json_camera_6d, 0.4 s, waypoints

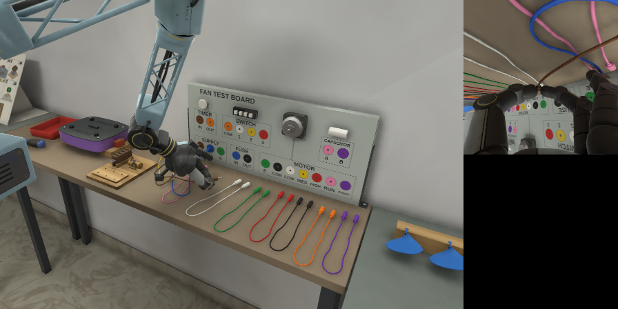R -72 78 1069, 60 52 61, -32 -54 78, 4, tips 0 -18 159, 30 95 176, 0 10 162, -30 94 177. Camera 601, 2 -89 -45
{"arm": {"position": [-0.072, 0.078, 1.069], "rotation": [-0.732, 0.663, 0.158, -0.320, -0.539, 0.779], "gripper": 0.004, "thumb": [0.000, -0.018, 0.159], "index": [0.030, 0.095, 0.176], "middle": [0.000, 0.010, 0.162], "ring": [-0.030, 0.094, 0.177]}}

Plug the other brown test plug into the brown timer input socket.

{"arm": {"position": [-0.080, 0.083, 1.060], "rotation": [-0.636, 0.772, -0.019, -0.598, -0.476, 0.645], "gripper": 0.000, "thumb": [0.000, 0.004, 0.145], "index": [0.030, 0.095, 0.176], "middle": [0.000, -0.023, 0.135], "ring": [-0.030, 0.094, 0.177]}}
